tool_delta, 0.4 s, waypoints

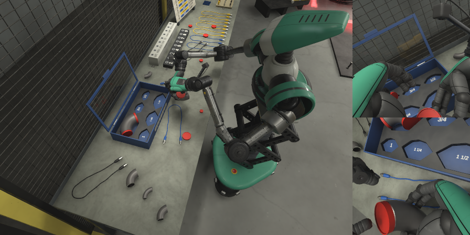R 33 879 808, 45 32 -83, -72 68 -12, 39, tips 12 23 123, 25 77 125, 5 79 126, -10 43 56, -22 42 51. L 1 806 783, -14 94 33, 92 25 -32, 55, tips 15 -12 124, 24 -82 126, 6 -82 125, -10 -41 66, -22 -39 60. Base. Camera 1020, 0 80 60, 100 0 0

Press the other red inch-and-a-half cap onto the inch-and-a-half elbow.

R495493491496492496485t506535487i496477494m500477493r500500500l500500500 L496505491499500504503t500502500i500500500m500500500r500500500l501500500 B500500500
